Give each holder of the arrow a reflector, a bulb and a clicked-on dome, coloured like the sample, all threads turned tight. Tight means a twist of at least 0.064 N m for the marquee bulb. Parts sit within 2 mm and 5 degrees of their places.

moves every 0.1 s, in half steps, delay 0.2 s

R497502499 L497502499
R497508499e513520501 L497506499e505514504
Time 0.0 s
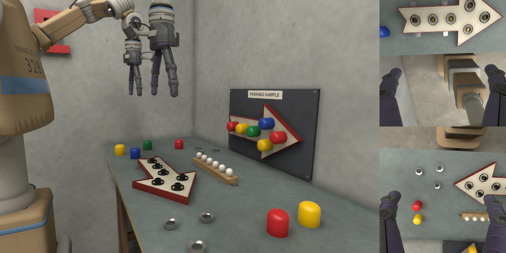C508 R484497391500600500458500591126t500426646i500574647e472416339 L449499469500600500542500409126t500575646i500426647e402419494

R497520499e530556503 L497520499e511538510
R499536498e533578503 L499538498e515562512
R499544498e518570503 L499544498e515572512
R497538499e504546502 L497536499e510558508
R497524499e501526502 L497524499e505534504
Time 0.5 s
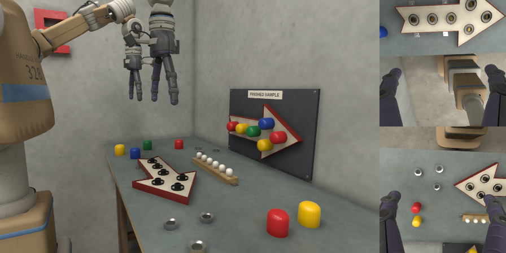C508 R484502391499600500458500591126t500426646i500574647e476426339 L449504469500600500542500409126t500575646i500426647e404426496

hold
hold
hold
hold
R497502499
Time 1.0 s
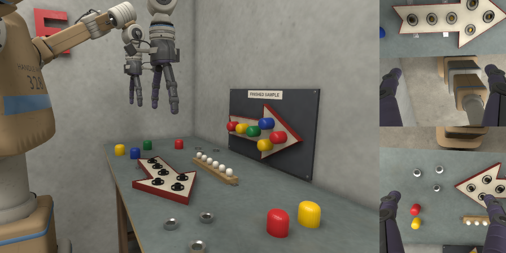C508 R484506391500600500459500591126t500426646i500574647e477432339 L449508469500600500542500409126t500575646i500426647e405433497

B500502498
B502510490
B504520479
B507531468
L495502503 B509541459
B511550450
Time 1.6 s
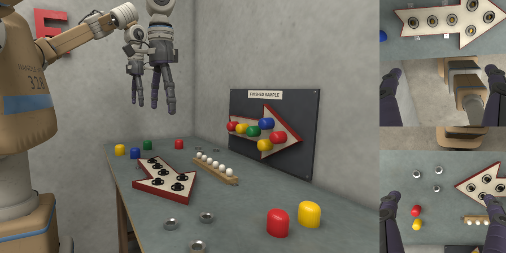C508 R483506392500600500462500593126t500426646i500574647e474432340 L451508471500600500539500408126t500575646i500426647e407433500

B513556442
B515562436
B516565433
B517567431
B517566431
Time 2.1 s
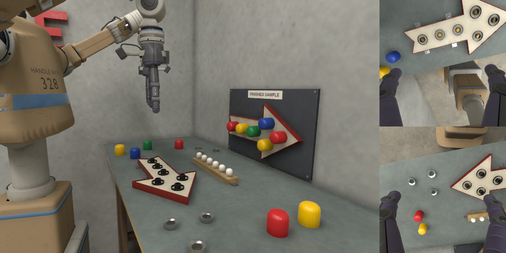C508 R476506402500600500484500599126t500426646i500574647e455432354 L462508486500600500517500401126t500575646i500426647e427433525

B517566432
B515561437
B513556443
B511549451
B509542457
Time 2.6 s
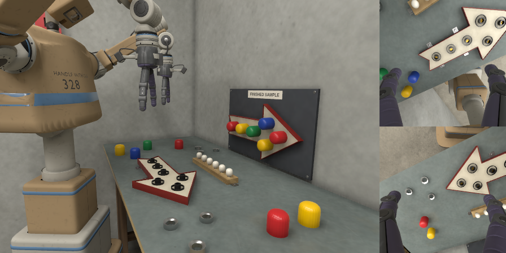C508 R471506414500600500507500600126t500426646i500574647e440432371 L478508498500600500494500400126t500575646i500426647e453433544

B506531468
B504521478
B502510489
hold
hold
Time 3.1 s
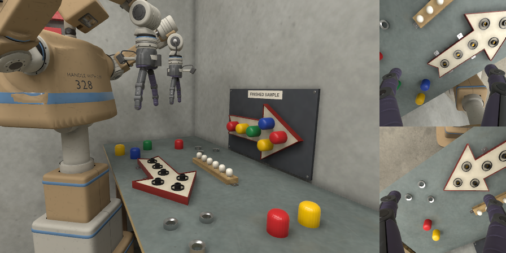C508 R470506419500600500518500598126t500426646i500574647e434432380 L485508502500600500483500401126t500575646i500426647e465433551

hold
hold
R509524485500478500500t500503500i500497500e497500495 L509516532500484500500t500497500i500504500e497500525
R518550465500456500500t500512500i500488500e495500492 L519530564500468500500t500488500i500512500e491498550
R529572451500444500500e500512486 L528544591500458500500t500488500i500512500e486496568
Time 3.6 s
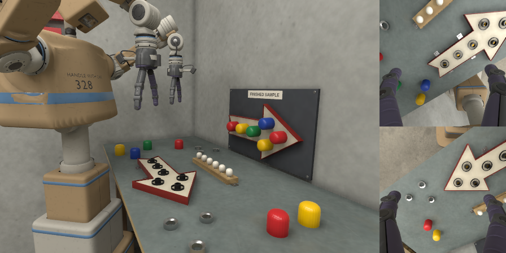C508 R470507418500600500517500599126t500426646i500574647e434432380 L485508502500600500484500401126t500575646i500426647e465433551

R533586444501440497500t500510500i500489500e512530481 L531550603499456498500t500489500i500511500e481498568
R534596441501436497500t500507499i500490499e520552476 L534556611499452498500t500493500i500511500e486514572
R530598443499434498500t500506500i500489500 L533558609500452500500t500494500i500511500e495532567
R530606446499432498500t500506500i500489500 L534564611500448500500t500495500i500511500e501550566
R529608451501430497500t500506500i500488500e525570487 L532566607502446499500t500494500i500511500e500556561
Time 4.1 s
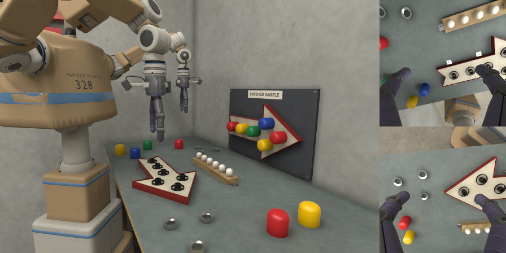C508 R478527405499600500465500594100t500441646i500557647e435438376 L494521527500600500523500403099t500559646i500443647e462434567

R526610458501430497500t500507500i500488500e524584485 L531570606502446499500t500493500i500511500
R522610460499432498500t500507500i500489500e522590491 L530572601502448499500t500492500i500511500
R518610468499436498500t500508500i500495500e518588496 L530576597502448499500t500492500i500504500
R514606473501438497500t500508500i500496500e514584503 L531578594502448499500t500492500i500504500e504566528
R511590479501442497500t500508500e511572507 L530586592501448497500t500492500e505574523
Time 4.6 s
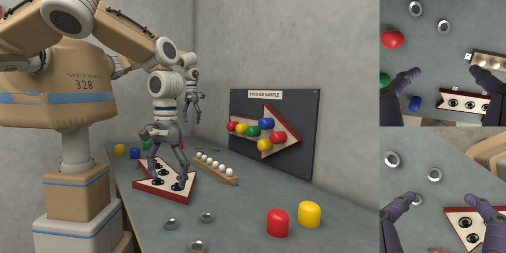C508 R485555393499600500417499555073t500451646i500541647e442457373 L503539555499600500565500424073t500549646i500459647e461448583

R506564487499450498500t500497500e508552509 L528590586501450497500t500504500e504574518
R501536494499468498500t500508499i500482497 L526594578501452497500t500492499i500518497e509572504
Rt500504500i500499500 L522594569502454499500t500496500i500501500e514578492
Rt500514498i500484497 L516580552502458499500t500483498i500519496e511568484
Rt500501500i500508501 L511562533501462497500t500499500i500492501e512554485
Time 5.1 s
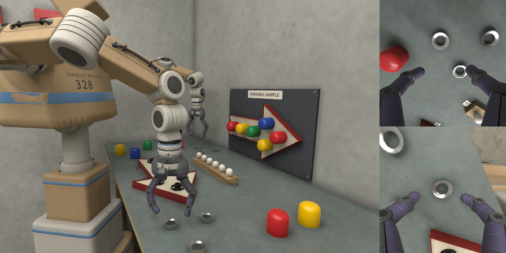C508 R487573389499600500401499517056t500459646i500532646e444472374 L510562578499600500592501462057t500541646i500468646e463466588

L506532513501478497500t500502500e504524488
L499514503501492497500e502510499
L501500497e503500501
hold
hold
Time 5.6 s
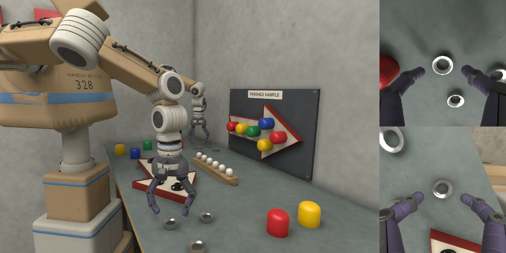C508 R487573389500600500401500517058t500462646i500537647e444472374 L512573585500600500599500483059t500538646i500463647e464476585

Ri500501500
R497502499
hold
R494504499
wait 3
R499520498t500505500i500495500 L496520498t500495500i500505500
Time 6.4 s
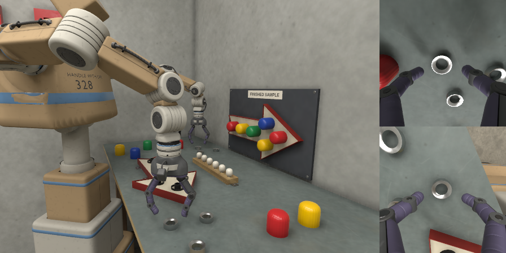C508 R487573389500600500402500517059t500462646i500538647e444473374 L512573584500600500599500483059t500538646i500462647e464476585

R501538497 L494538499
R501540497t500505500i500495500 L496540498t500495500i500505500
R499528498t500505500i500495500 L497528499t500495500i500505500
Rt500505500i500495500 L497514499500500500500t500495500i500505500
R497504499t500505500i500495500 Lt500495500i500505500
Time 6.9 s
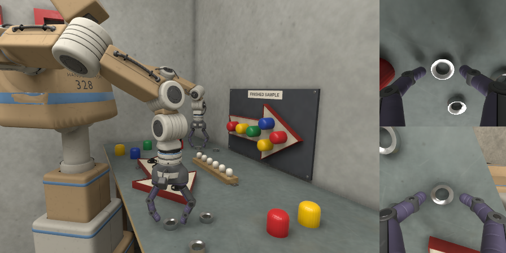C508 R488578389499600500402499517051t500466646i500534647e445477376 L512578584500600500599500483051t500534646i500466647e465480584

Rt500505500i500495500 Lt500495500i500505500
Rt500505500i500495500 Lt500495500i500505500
Rt500505500i500495500 Lt500495500i500505500
Rt500505500i500495500 Lt500495500i500505500
Rt500500501i500499500 Lt500499500i500501500
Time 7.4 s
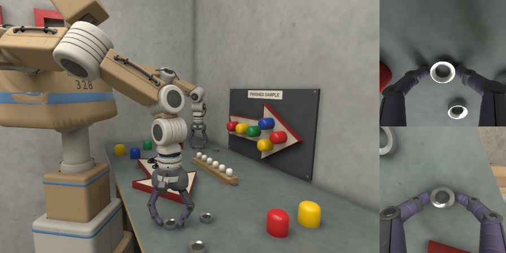C508 R487580389500600500402500517035t500475646i500526647e445478376 L512580584500600500599500483036t500526646i500473647e465481583

Rt500507497i500488496 Lt500492497i500513496
R497500499t500515494i500476491 L497500499t500484494i500525491
R497490499t500522491i500468486 L497488499t500478491i500533486
R497474502 L497472495i500531487
R493450519t500521492 L487448480t500478492i500531487
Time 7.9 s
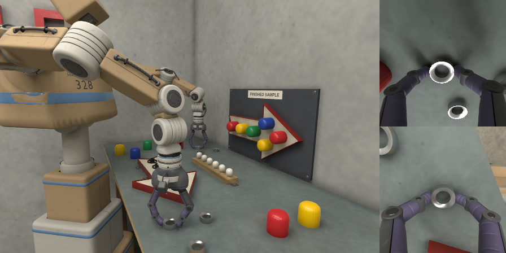C508 R487580389500600500402500517030t500477645i500524646e445478376 L512580584500600500599500483031t500523646i500475646e465481583

R487436539 L476432454
R478444570 L461442423
R470464595 L449466400
R467484610 L443484387
R467494613 L440496382e517496478
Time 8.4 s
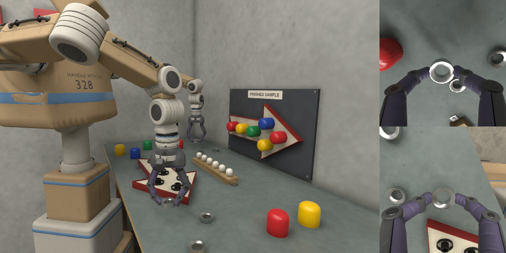C508 R484567400500600500402500517029t500478645i500523646e445469376 L506567572501600500599499483030t500522646i500476646e461472590

R464500617 L440500377e526496462
R464502612 L440500382
R466506611 L440502382
R469506605e516508578 L441502383
R474512582 L441502383
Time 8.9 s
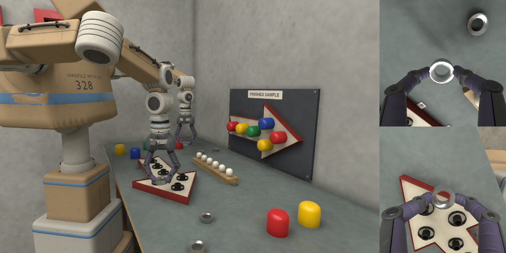C508 R476566430500600500402500517029t500478645i500523646e451471393 L492565542501600501599499483030t500522646i500476646e468472580

R481516559 L442500381e536496402
R489512531 L440502377e531496391
L442500381e522498387
L440502382e513498381
L445504390e504494382
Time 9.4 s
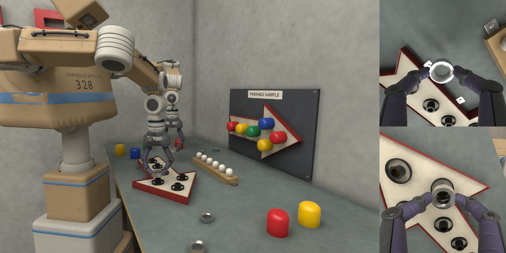C508 R471568446500600500402500517029t500478645i500523646e452473404 L477566511500600501599500483030t500522646i500476646e476472554

L455514413e495506406
R498500501 L469514439e493512436
L482512467
hold
hold
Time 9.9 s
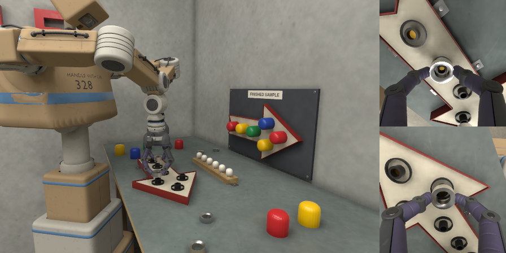C508 R471568446500600500402500517029t500478645i500523646e452473404 L466567489500600501599500483030t500522646i500476646e475473534

hold
hold
hold
R500500500
hold
hold
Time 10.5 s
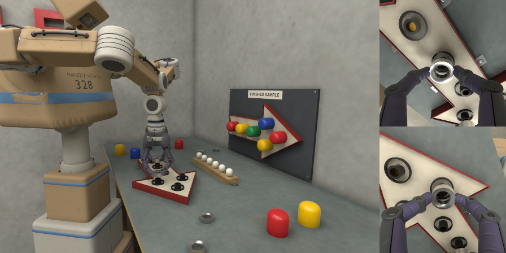C508 R471568446500600500402500517029t500478645i500523646e452473404 L465568487500600500599500483030t500522646i500476646e475474533

hold
R497508499 L500508500
R499514498 L503514501
R499514498 L500514500
R500512500 L498512501
R500514500 L497514499
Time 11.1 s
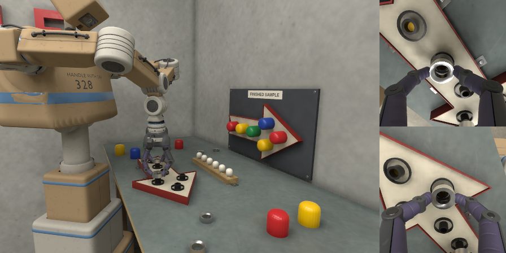C508 R472569446500600500402500517029t500478645i500523646e452474404 L466569487500600500599500483030t500522646i500476646e475474533

R498516501 L498516501
R497514499 L497512499
R497510499 L497510499
hold
hold
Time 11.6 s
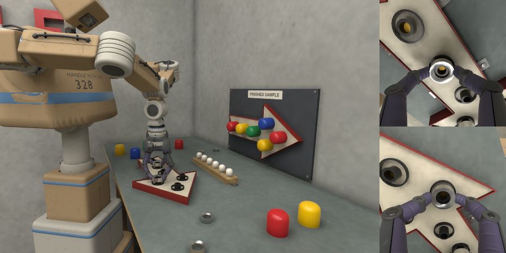C508 R472573446500600500401500517029t500478645i500523646e452476405 L466572487500600500599500483030t500522646i500476646e475477532

hold
hold
hold
L498502501
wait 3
Rt500511496i500484495 Lt500489496i500517495
Rt500499500i500499500 L497500499500502500500t500501500i500501500
R498500501t500498500i500502500 Lt500502500i500498500
R498496501t500496500i500504500 L497496499t500504500i500496500
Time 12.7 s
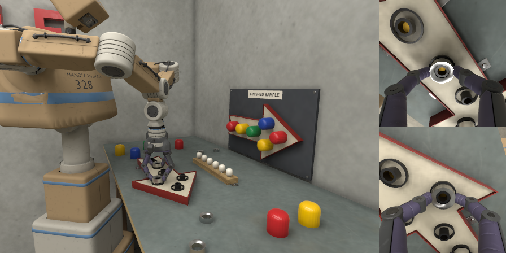C508 R472573446500600500402500517030t500477645i500524646e452476404 L466573487500600500599500483031t500522646i500475646e475477532

R497484499t500490500i500510500 L498484501t500511500i500490500
R499472494t500480500i500520500 L500470507t500522500i500480500
R504462469t500483500i500516500 L510460534t500517500i500485500
R510458437t500490500 L522458569
R514470409 L531472599t500502500
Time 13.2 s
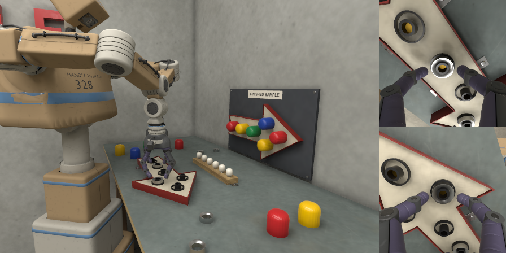C508 R472569445500600500402500517058t500462646i500537647e452472401 L466568488500600500598500482061t500539646i500462647e476473536

R517486392500500500500i500501500 L536488614
R520496381 L538498625e485486623
R520498381 L536500626e475488622
R522500380 L533500628e464490612
R521500383 L532502626e456492608
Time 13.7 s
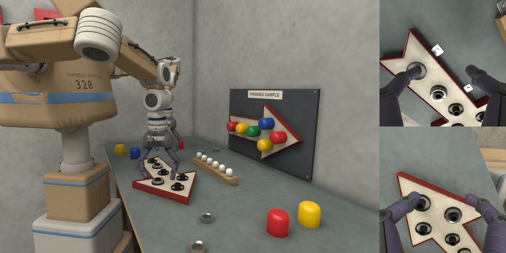C508 R476563422500600500402500517070t500456646i500543646e448468384 L474563513500600500598500482071t500544646i500456647e475469559

R521502379 L530502630e448496601
R518502382e475494457 L526502628e442500593
R519500384 L526500628e443498578
R521500390 L524502629e441498572
R514502406 L521504631e442502562
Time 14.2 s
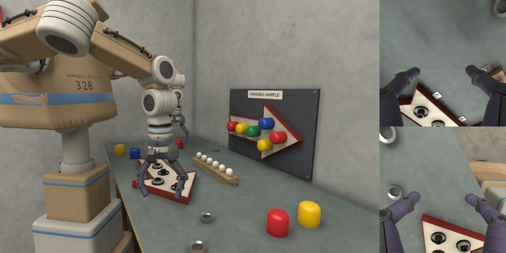C508 R482563391500600501402499517070t500456646i500543646e441466368 L483563546500600499598500482071t500544646i500456647e462467588

R509502435e493516488 L519502628e450504548
R505502464 L517500629
L517500629
R497500499 L516502627
L513502631
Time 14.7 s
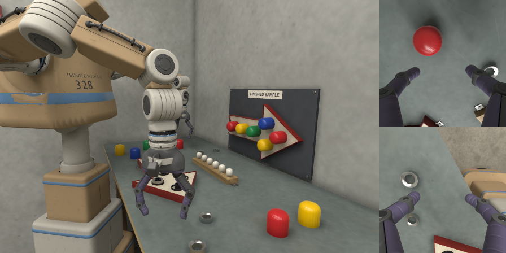C508 R486563370500600501402500517070t500456646i500543646e438468364 L489563580500600499598500482071t500544646i500456647e448468603

R498500501499498498500 L514500628
L513500622502500499500e512514490
R497502499500500500500 L510500595e522518486
L507502568
R497502499 L503502536
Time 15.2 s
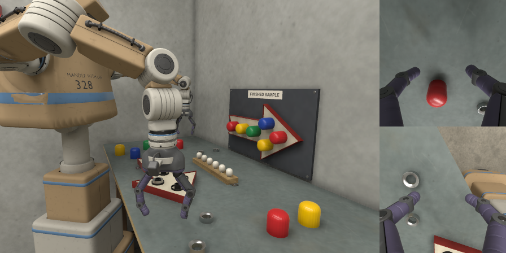C508 R486563370500600500401500516070t500456646i500543646e438467364 L493563614500600499598500482071t500544646i500456647e445470605

hold
L500500500
hold
hold
hold
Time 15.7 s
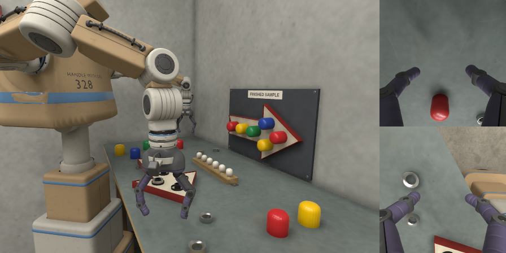C508 R486563370500600500401500517070t500456646i500543646e438467364 L494563623500600499598500482071t500544646i500456647e448472603

hold
hold
L498500497
hold
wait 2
L497502499 B501499496
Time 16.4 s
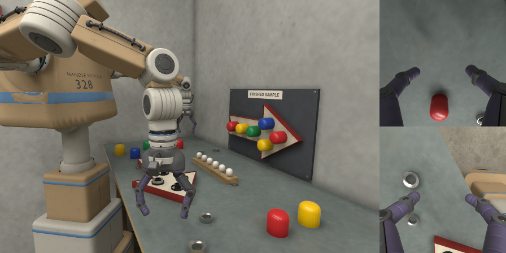C508 R486563370500600500401500517070t500456646i500543646e438467364 L494563623500600500598500482071t500544646i500456647e448472603

B504496483
B508491465
B512487449
B514484440
B514483435
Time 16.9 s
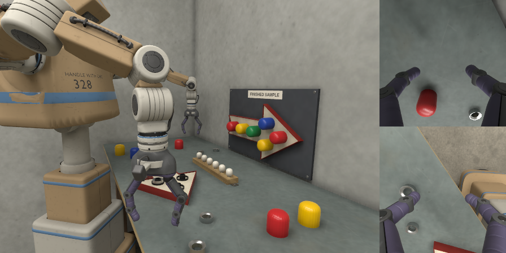C508 R478563358500600500403500526070t500456646i500543646e430468356 L509564609500600500596500474071t500544646i500456647e462472593

B513484439
B512486447
B509490463
B504495481
hold
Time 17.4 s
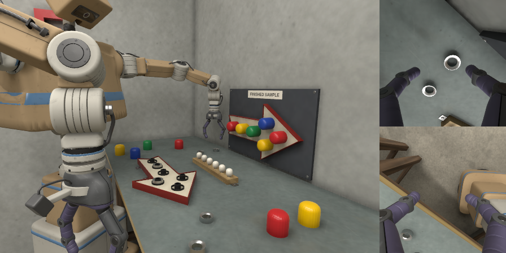C508 R459563334500600500410500543070t500456646i500543646e412467343 L536564575500600500590500456071t500544646i500456647e485472571

hold
hold
hold
hold
hold
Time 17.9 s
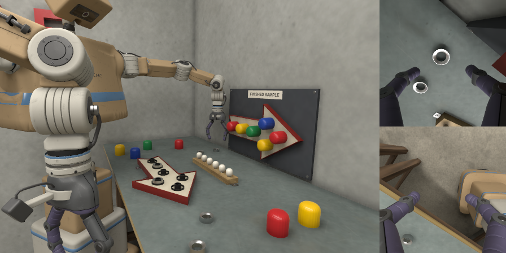C508 R456563332500600500411500545070t500456646i500543646e408467340 L538564572500600500589500454071t500544646i500456647e488472566

L495532503t500495500i500505500
L493562504
L495570503t500495500i500505500
L496560500t500495500i500505500
L497542499t500495500i500505500
L497528499t500495500i500505500
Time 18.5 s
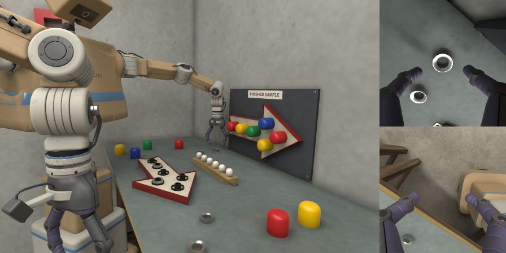C508 R456563332500600500411500545070t500456646i500543646e409467341 L537574572499600500589500454063t500540646i500460647e490478564

L498512501t500495500i500505500
Lt500495500i500505500
Lt500495500i500505500
Lt500495500i500505500
Lt500495500i500505500
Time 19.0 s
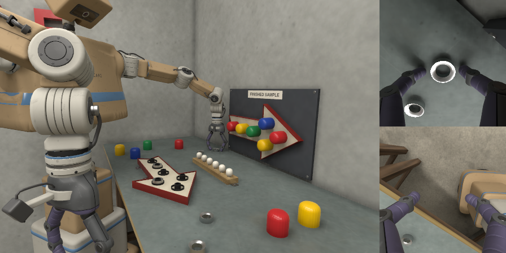C508 R456563332500600500411500545070t500456646i500543646e409467341 L537580572500600500589500454049t500532646i500467647e490482562

Lt500495500i500505500
Lt500495500i500505500
Lt500495500i500505500
Lt500495500i500505500
Lt500496498i500506498
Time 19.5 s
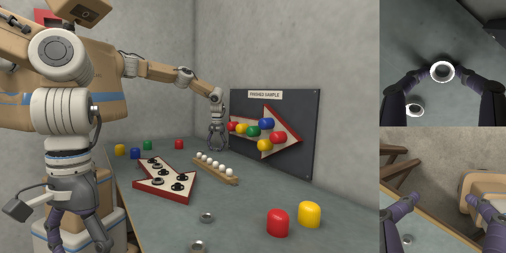C508 R456563332500600500411500545070t500456646i500543646e409467341 L537580572500600500589500454034t500524646i500474647e490482562

Lt500488496i500519494
Lt500481492i500530488
L497498499t500478491i500532486
L497488499t500477491
L497472499t500478491
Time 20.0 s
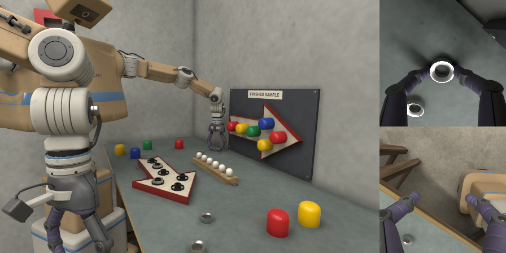C508 R456563332500600500411500545070t500456646i500543646e409467341 L537580572500600500589500454029t500522646i500477646e490482562

L496442493
L490418480i500532486
L477418448
L463438419
L455464398
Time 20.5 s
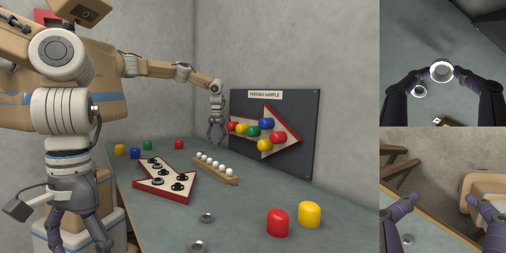C508 R456563332500600500411500545070t500456646i500543646e409467341 L536566570501600500589499454029t500522646i500476646e488475567

L452488389
L448500384
L446502383e519492478
L445502381
L444502384
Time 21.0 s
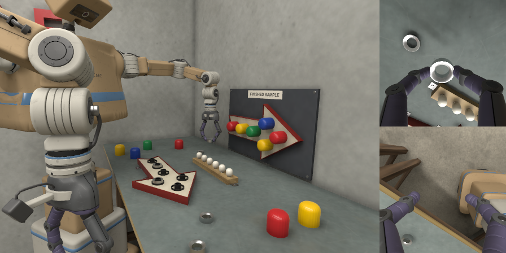C508 R456563332500600500411500545070t500456646i500543646e409467341 L523560539501600501589500454029t500522646i500476646e485470570

L441502383
L439502385
L439502385e540498425
Re500504500 L439502387e539492412
L437500391e534484403
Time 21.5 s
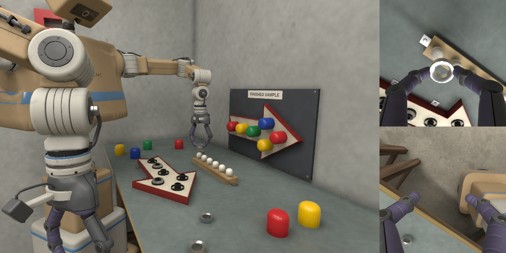C508 R456563332500600500411500545070t500456646i500543646e409467341 L511560512501600500589500454029t500522646i500476646e493470559

L435500392e529488395
L433500393e520494386
L433500393
L428504392e502494376
L428504396e492490378
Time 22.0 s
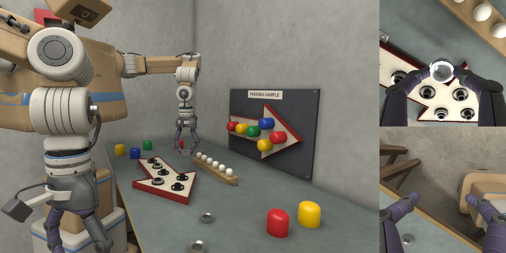C508 R456563332500600500411500545070t500456646i500543646e409467341 L492560481500600500589500454029t500522646i500476646e501467527

L428500401
L434502409
L447512430
L462518451
L481512477
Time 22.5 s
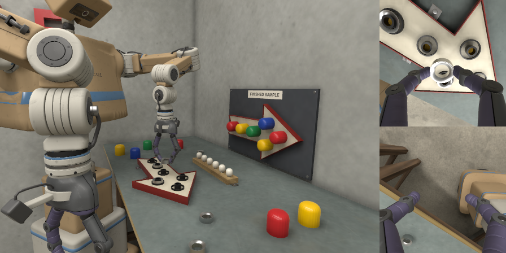C508 R456563332500600500411500545070t500456646i500543646e409468340 L476561457500600500589500454029t500522646i500476646e498467502

hold
L499502503
hold
hold
hold
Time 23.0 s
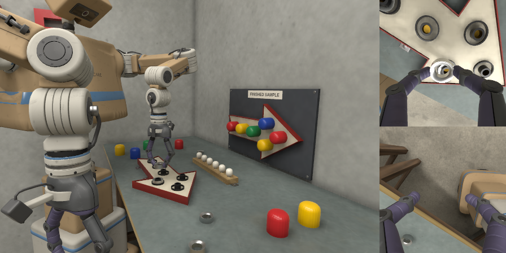C508 R456563332500600500411500545070t500456646i500543646e409468340 L473563453500600500589500454029t500522646i500476646e495469494

hold
L500502504
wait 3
B500500503
B499500512
B497501526
